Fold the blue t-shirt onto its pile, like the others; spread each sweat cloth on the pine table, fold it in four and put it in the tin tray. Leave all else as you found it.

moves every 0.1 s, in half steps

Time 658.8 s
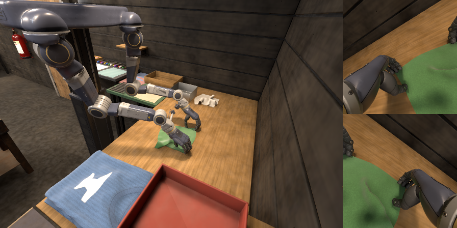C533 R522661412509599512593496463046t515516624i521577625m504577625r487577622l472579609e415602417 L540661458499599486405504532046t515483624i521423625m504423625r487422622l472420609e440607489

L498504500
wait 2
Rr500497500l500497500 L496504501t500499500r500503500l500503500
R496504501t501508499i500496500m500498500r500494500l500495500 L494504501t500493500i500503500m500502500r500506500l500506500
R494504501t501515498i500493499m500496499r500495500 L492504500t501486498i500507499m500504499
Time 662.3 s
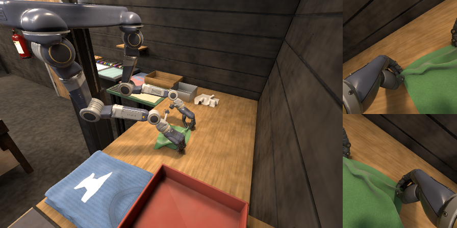C533 R517661414515598509593490464002t517543621i521560625m503561625r487556622l472558609e407605413 L534661460505598483406510531002t518457621i521440625m504440625r488444621l472443609e431606485

R496486501501498504500 L498484500
R496474501503498507500 L500472500503500505500i500510497m500504499
R496462501504498509500 L498462502502502509500t499489496
R494454501504496511500 L498454502504502511500
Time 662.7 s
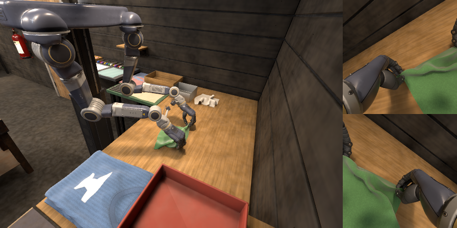C533 R516655415509599512594496465002t517543621i521560625m503560625r487556622l472558609e408605413 L534655460500599485406504532001t518457622i521440625m504441625r488445621l472443609e433607486

R491450504504496511500 L498450502504502511500i499510497m500504498r500501500
R487448506 L493450503503506507500t499488495l500501500
R483450505m501495498e495498507 L489450504502508502500m500505498
R478450506t500510496 L485448503500508500500
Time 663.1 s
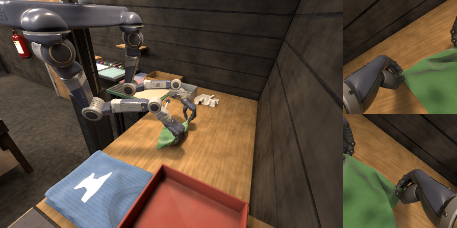C533 R514645416505599513594500466002t518543621i521560625m503560625r487556622l472558609e408604414 L533645461495599487407500536001t518457622i521440625m504442624r488445621l472443609e436607487

R476450506500502500500 L481450504500508500500
R474452507i499490497 L479452504500510500500
R472454507l500499500 L476452506500508500500i500511496
R470454506r500499500 L476452506500508500500
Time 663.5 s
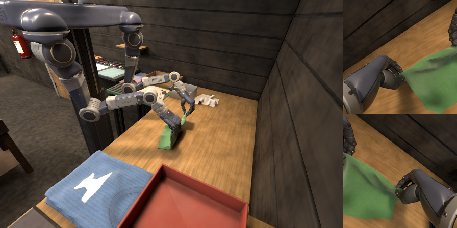C533 R508633417505599513594500465002t517542622i520559625m504560625r487556622l472557609e405605413 L528633462495599488409500542001t518458622i521440625m504442624r488445621l472444609e435607487

R470454508t500511496 L475454505500508502500
R470454508 L476454508500508502500
R472454509m500495499 L476454508500506500500
R472454509 L474454507500504500500
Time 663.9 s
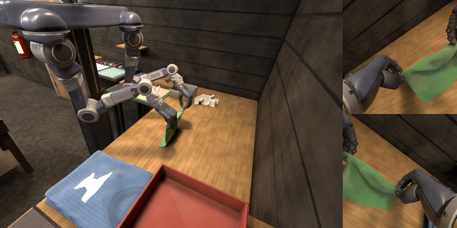C533 R502624419505599513594500465002t517542622i520559625m504560625r487555622l472557609e403605412 L524624463494599488411500547001t518458622i521440625m504443624r488445621l472444609e436607487

R469454510t500512495i500490496m500494498r500499500 L470454508500504500500
R467456510l501499500 L469454510500504500500
R467456510i500489497 L467456510500504502500
R467458510 L467458510500504502500
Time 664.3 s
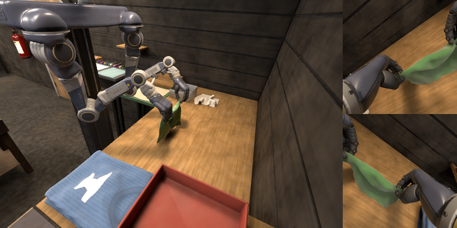C533 R496614422505599513594500465002t517542622i521559625m503559625r487554622l473556609e403605412 L517614465493599488413500549001t518458622i521440625m504443624r488445621l472444609e436607486

R465460512 L467462510
R463464513t500513495i500489496r500499500l500499500 L465464512500502500500
R461468513m501494498 L461466511
R463474511500502502500e502504490 L463472511
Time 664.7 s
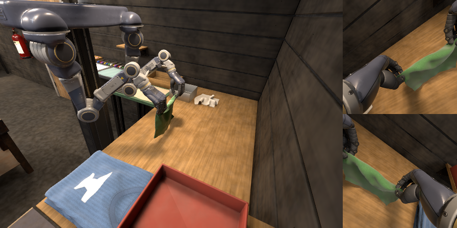C533 R488606424505599513594500465001t518542622i521558626m504558625r487553622l473555609e402605412 L510606468493599488414500550001t518458622i521440625m504443624r488445621l472444609e436607486

R467478510t499514495e505504485 L467480510
R475484505i499489496e500502490 L474486507
R481490504l500499500e496502497 L481490504
Rt499514494i499488496r500499500 L489494502
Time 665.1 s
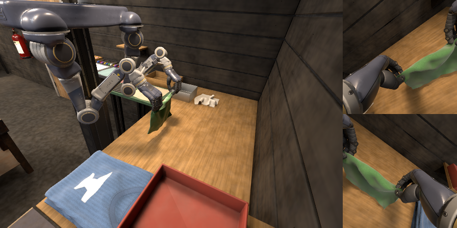C533 R482603426505599513593500464001t518542623i521559626m504558625r487553622l473554609e402606410 L504603470493599488414500550001t518458622i521440625m504443624r488445621l472444609e434607485

R496498501m500494498
hold
hold
Rt499515494m501494497
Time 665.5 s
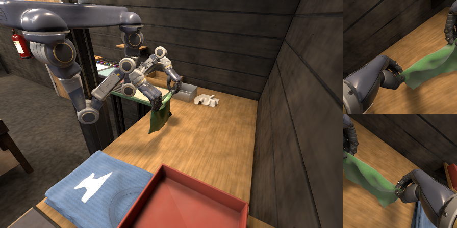C533 R482603426504599513594500465001t518542623i521559626m503557626r487552622l473554609e402606410 L504603470493599488414500550001t518458622i521440625m504443624r488445621l472444609e434607485

Ri499487495r500499500l500499500
hold
hold
hold
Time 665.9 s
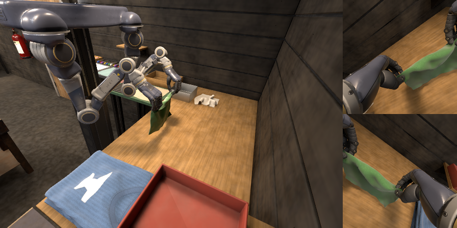C533 R482603426504599513594501465001t518542623i522559626m504558626r487551622l473553609e402606410 L504603470493599488414500550001t518458622i521440625m504443624r488445621l472444609e434607485

hold
hold
hold
hold
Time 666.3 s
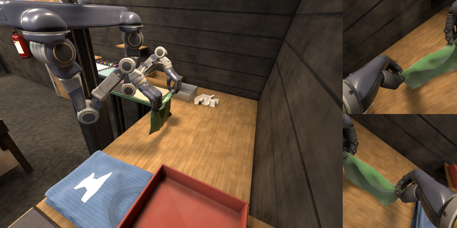C533 R482603426504599513594501465001t518542623i522559626m504558626r487551622l473553609e402606410 L504603470493599488414500550001t518458622i521440625m504443624r488445621l472444609e434607485

hold
hold
hold
hold
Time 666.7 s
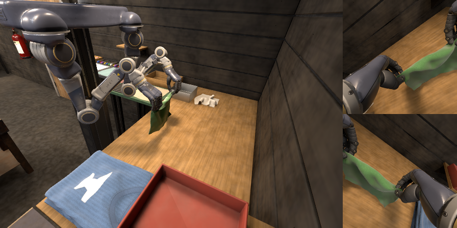C533 R482603426504599513594501465001t518542623i522559626m504558626r487551622l473553609e402606410 L504603470493599488414500550001t518458622i521440625m504443624r488445621l472444609e434607485

hold
hold
hold
hold
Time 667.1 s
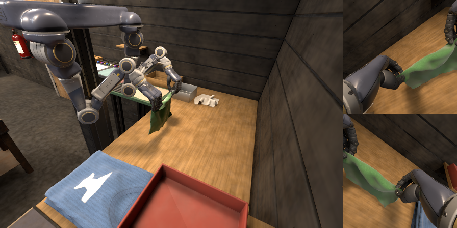C533 R482603426504599513594501465001t518542623i522559626m504558626r487551622l473553609e402606410 L504603470493599488414500550001t518458622i521440625m504443624r488445621l472444609e434607485

hold
hold
hold
hold
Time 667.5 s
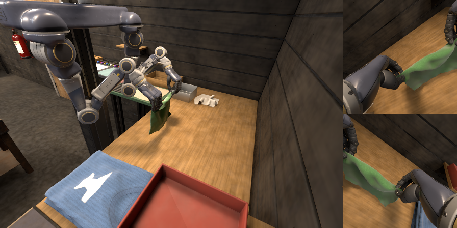C533 R482603426504599513594501465001t518542623i522559626m504558626r487551622l473553609e402606410 L504603470493599488414500550001t518458622i521440625m504443624r488445621l472444609e434607485

hold
hold
hold
hold
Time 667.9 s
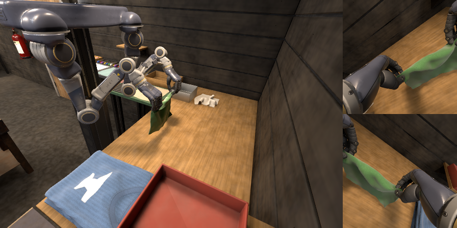C533 R482603426504599513594501465001t518542623i522559626m504558626r487551622l473553609e402606410 L504603470493599488414500550001t518458622i521440625m504443624r488445621l472444609e434607485

hold
hold
hold
hold
hold
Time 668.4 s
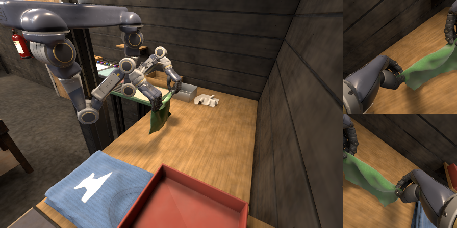C533 R482603426504599513594501465001t518542623i522559626m504558626r487551622l473553609e402606410 L504603470493599488414500550001t518458622i521440625m504443624r488445621l472444609e434607485

R498508500 L496508499
R498518500 L498518500
R500528498 L500528498e474494477
R505534495 L505534495
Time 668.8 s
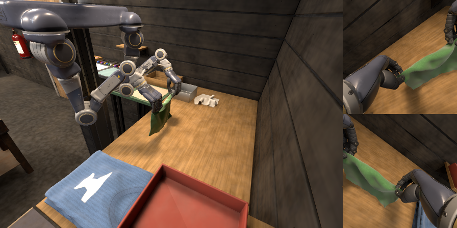C533 R483606426504599513594500465001t518542623i522559626m504558626r487551622l473553609e400607407 L504606470493599488414500551001t518458622i521440625m504443624r488445621l472444609e430606482

R518538489502500500500 L518536489502500502500
R530538483504500503500 L529538485
R536538481501500504500 L538538483502500502500
R541536479501500504500 L540538481503500505500
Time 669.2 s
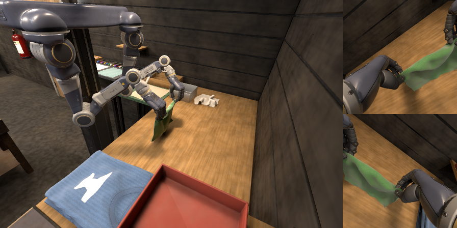C533 R489615423502599514593503465001t518542623i522559626m504557625r487551622l473553609e400607405 L511615467490599489414497551001t518458622i521441625m504443624r488445621l472444609e431606483

R540538481 L539536479
R536538481500500500500 L537538479
R534538480500500500500 L534538480500500500500
R534538480502500500500 L534538480502500500500
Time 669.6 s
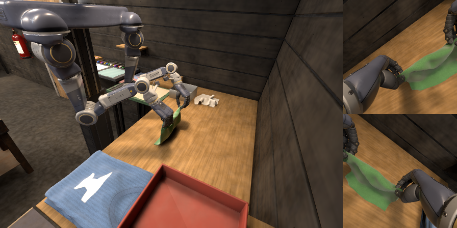C533 R498624418500599515594505465001t518542623i522559626m504557625r487551622l473553609e403606408 L520624462488599490414495551001t518458622i521441625m504443624r488445621l472444609e436607487

R536540481502500502500 L536538481t499487495
R536540481 L536540481500500500500
R536540481 L536540483r500501500
R534540480 L534540482500500500500l500501500
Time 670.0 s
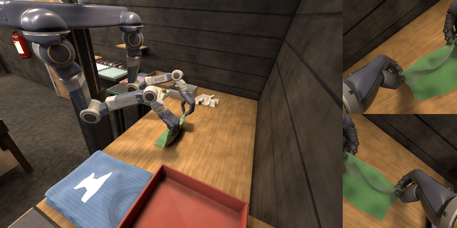C533 R506633414498599516593507465001t518542623i522559626m504557625r487551622l473553609e408605411 L528633458487599491414493551001t518457622i521440625m504443624r488446621l472444609e442608490

R534540482 L534538480
R532540482e523492517 L534538480
R534540480 L534540482
R534540480 L534540482
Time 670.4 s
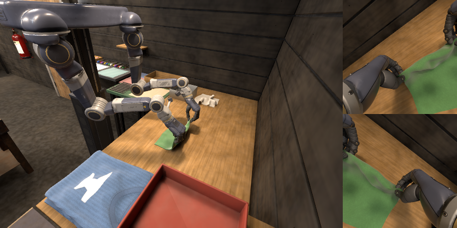C533 R515643410498599516593507465001t518542623i522559626m504557625r487551622l473553609e413604414 L536643454487599491414493551001t518457622i521440625m504443624r488446621l472445609e449608493

R532542482 L534540482
R532542482499500496500 L532542482499498496500
R532540482 L530542481
R530540483499500496500 L528540483499500496500
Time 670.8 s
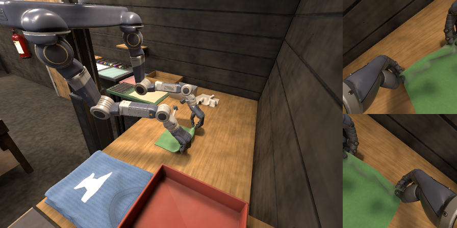C533 R523652406499599515594506465001t518542623i522559626m504557625r487551622l473553609e420602415 L544653450488599491414494550001t518457622i521440625m504443624r488446621l472445609e456607494

R525536487497500493500 L527536487497500493500
R518530489497500493500 L520530490495500493500
R512522492497502493500 L514522492497500493500
R507516493 L507514495499500496500
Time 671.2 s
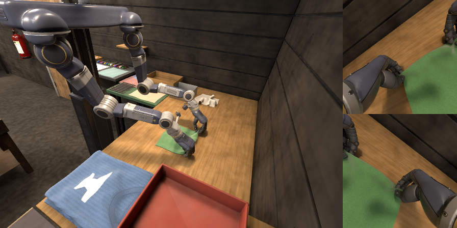C533 R528660404503599514594502465001t518542623i522559626m504557625r487551622l473553609e423600414 L550660447492599489414498551001t518457622i521440625m504443624r488446621l472445609e459606495

R503508496 L503506496498500498500
R498502498500500498500
hold
hold
